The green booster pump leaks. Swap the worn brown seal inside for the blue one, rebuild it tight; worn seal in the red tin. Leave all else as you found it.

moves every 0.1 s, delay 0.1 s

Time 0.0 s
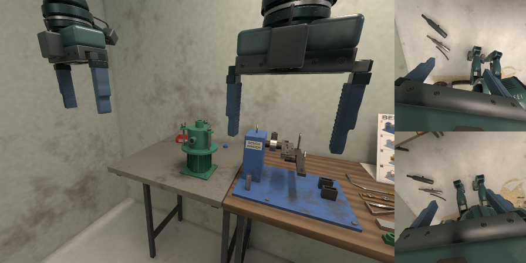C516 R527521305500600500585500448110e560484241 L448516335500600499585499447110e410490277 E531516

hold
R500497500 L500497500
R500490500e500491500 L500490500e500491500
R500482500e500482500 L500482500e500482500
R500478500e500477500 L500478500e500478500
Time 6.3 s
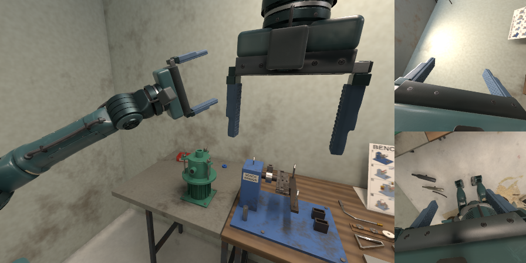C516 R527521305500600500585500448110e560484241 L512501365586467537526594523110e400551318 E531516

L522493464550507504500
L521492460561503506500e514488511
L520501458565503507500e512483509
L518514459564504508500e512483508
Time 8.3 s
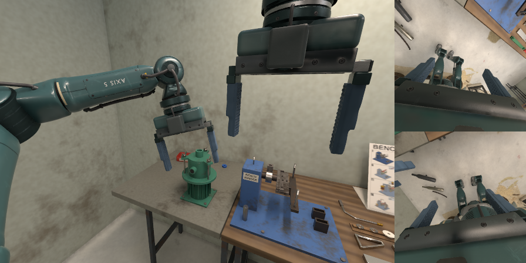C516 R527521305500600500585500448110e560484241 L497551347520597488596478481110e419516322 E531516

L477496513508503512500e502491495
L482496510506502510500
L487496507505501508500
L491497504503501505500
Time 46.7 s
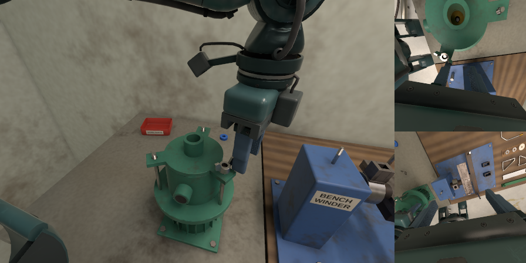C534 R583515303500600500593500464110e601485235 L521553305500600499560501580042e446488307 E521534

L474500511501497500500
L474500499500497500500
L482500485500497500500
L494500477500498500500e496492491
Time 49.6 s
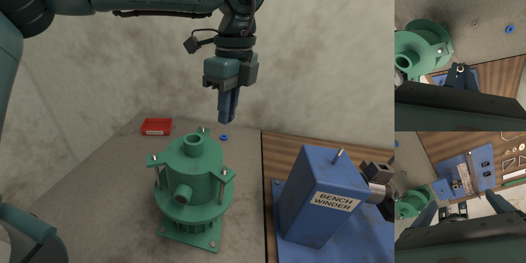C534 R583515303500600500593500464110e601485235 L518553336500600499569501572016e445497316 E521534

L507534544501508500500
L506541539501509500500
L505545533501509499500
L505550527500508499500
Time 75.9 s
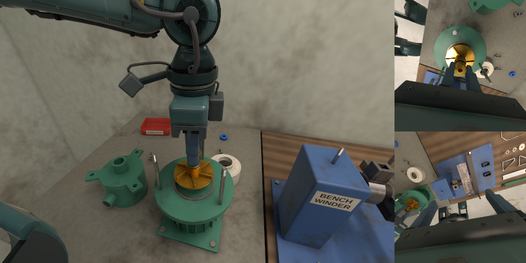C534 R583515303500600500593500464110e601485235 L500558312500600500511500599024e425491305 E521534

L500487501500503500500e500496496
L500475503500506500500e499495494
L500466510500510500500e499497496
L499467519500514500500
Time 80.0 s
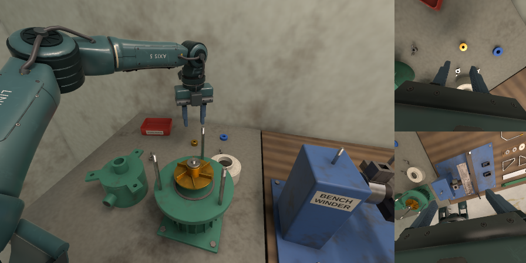C534 R583515303500600500593500464110e601485235 L499578374500600500598500521045e439518327 E521534

L501464462500502500500
L500468459500502500500e485479486
L500470457499502500500
L501473456499502500500
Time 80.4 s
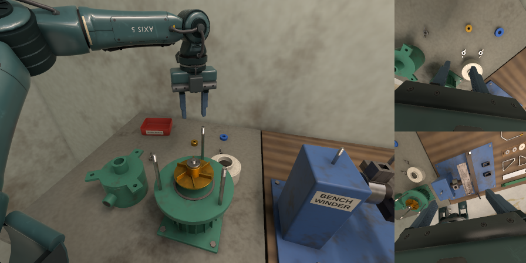C534 R583515303500600500593500464110e601485235 L499563358500600501598500518045e432509322 E521534

L501475455
L501476453500502500500
L501478452499502501500e493484486
L501483451499502500500e494484486
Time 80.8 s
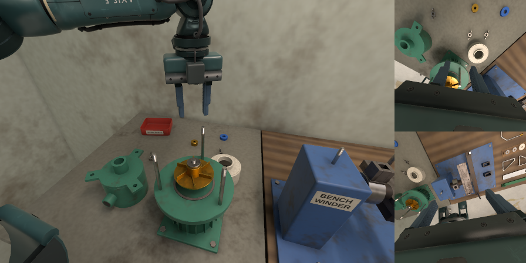C534 R583515303500600500593500464110e601485235 L499551339500600501599500515045e427503316 E521534

L501490451499502500500e494487488
L501502455499502500500
L501515461499502500500
L501523476
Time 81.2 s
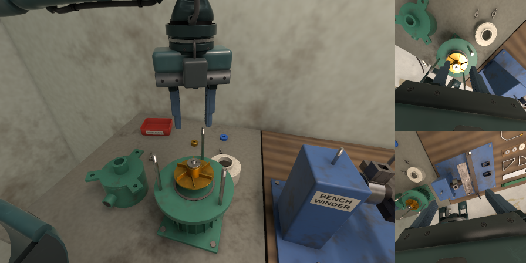C534 R583515303500600500593500464110e601485235 L500547318500600500599500512045e424498311 E521534

L501524489500501500500
L500516497
L500506499
hold
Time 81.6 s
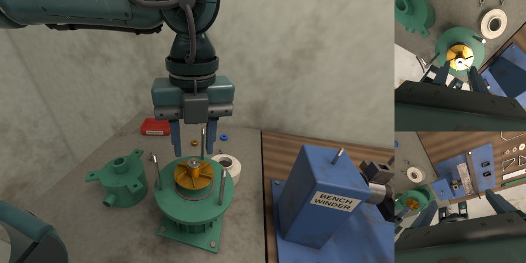C535 R583515303500600500593500464110e601485235 L500556311500600500599500511045e424499312 E521534

hold
L500516501e501503502
L500530501e502507505
L500525501e502506505
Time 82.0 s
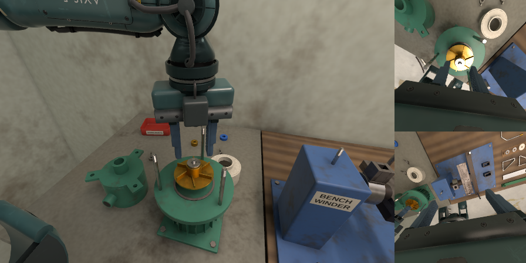C534 R583515303500600500593500464110e601485235 L500558312500600500599500511045e424500313 E521534

L500512500
hold
hold
hold
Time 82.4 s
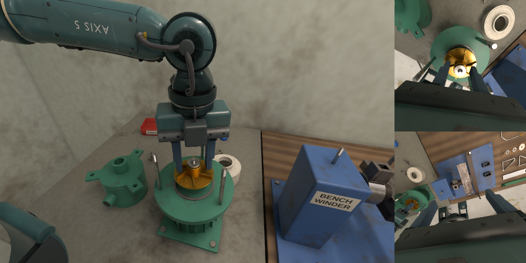C534 R583515303500600500593500464110e601485235 L500565311500600500599500510045e425501314 E521534

L500500500500500500460
L500500500500500500460
L500500500500500500460
L500500500500500500467
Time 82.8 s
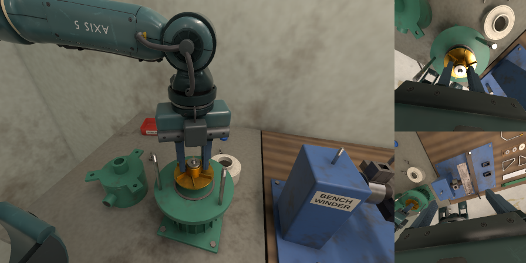C534 R583515303500600500593500464110e601485235 L500565312500600500599500510029e425501314 E521534

hold
hold
L500493500
L500481500
L501466501
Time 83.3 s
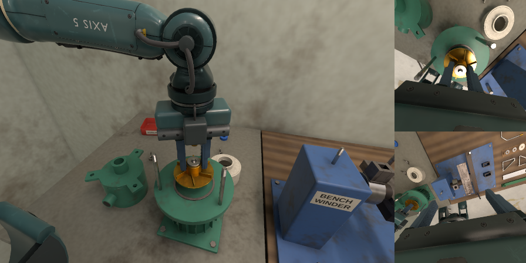C535 R583515303500600500593500464110e601485234 L499563311500600500599500510029e424501314 E521534

L500454502e499487489
L497453510e498489490
L493461522e497495495
L490477535e496503501
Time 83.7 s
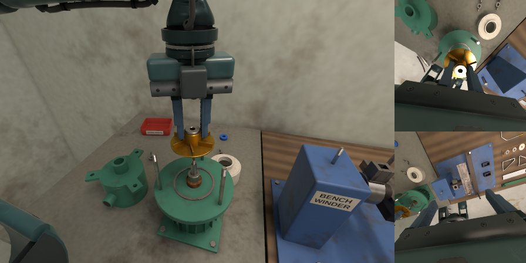C534 R583515303500600500593500464110e601485235 L499546315500600500599500510029e424497311 E521534

L487492545e495509505
L485506549e495514508
L485515548500500500500e496515510
L486522547e497516511
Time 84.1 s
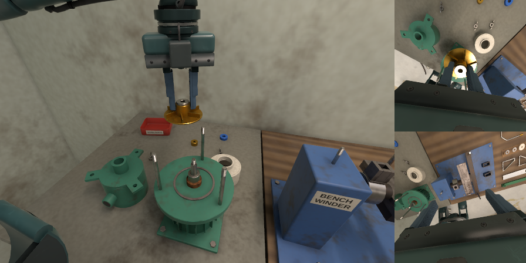C534 R583515303500600500593500464110e601485235 L493543333500600500599500510029e422500312 E521534

L488527544e498517511
L489533540e499518511
L490538535e499518510
L491543530e499519510
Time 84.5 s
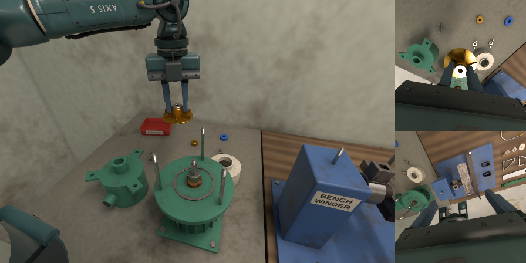C535 R583515303500600500593500464110e601485234 L488556351500600500599500510029e421508317 E521534

L493545524e499519510
L495549519e500520510
L496551514e500520509
L497552510e501520508
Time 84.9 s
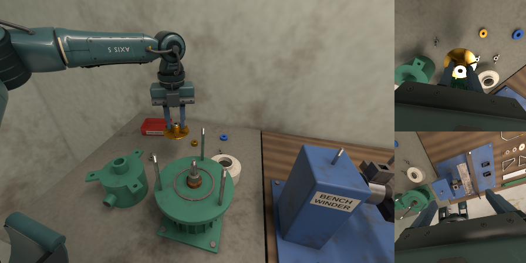C534 R583515303500600500593500464110e601485234 L485577361500600500599500510029e421516321 E521534

L498552507e502520508
L499546504e503518507
L500536501e502514505
L500526500e503510504
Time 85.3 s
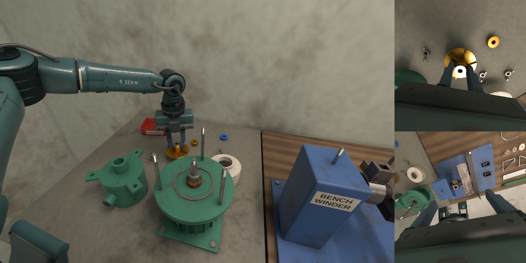C535 R583515303500600500593500464110e601485234 L484598364500600500599500510029e422524325 E521534

L500516500
L500508500
hold
hold
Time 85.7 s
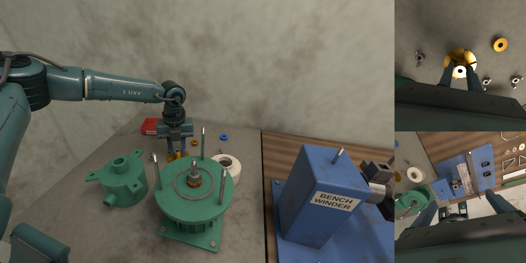C534 R583515303500600500593500464110e601485235 L484604364500600500599500510029e422527326 E521534

hold
L500503500500500500517
hold
hold
hold
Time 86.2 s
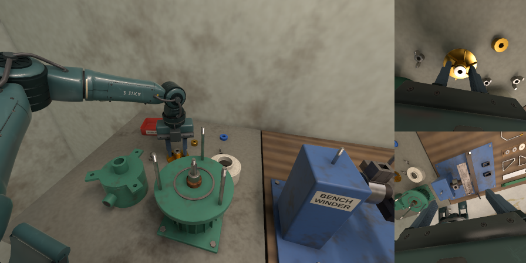C535 R583515303500600500593500464110e601485235 L484605364500600500599500510044e422528326 E521534

L500500499
hold
L500493500
L500479500
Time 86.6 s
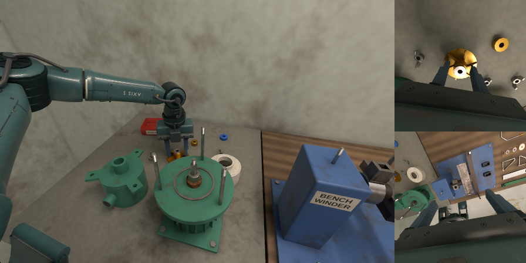C534 R583515303500600500593500464110e601485235 L484605364500600500599500510046e422528326 E521534

L501464499500501500500
L500452498500504500500
L501446495500506500497e497479492
L502444492500507500500e499477491
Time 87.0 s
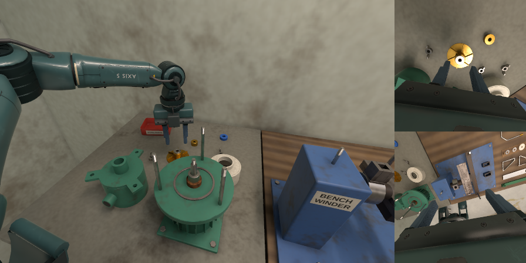C534 R583515303500600500593500464110e601485235 L484588363500600500600500507046e421523324 E521534

L504445486499507500497e500478491
L506448481499507500500e500480491
L508452475500507501500e501480491
L510457468500507501500e501481490
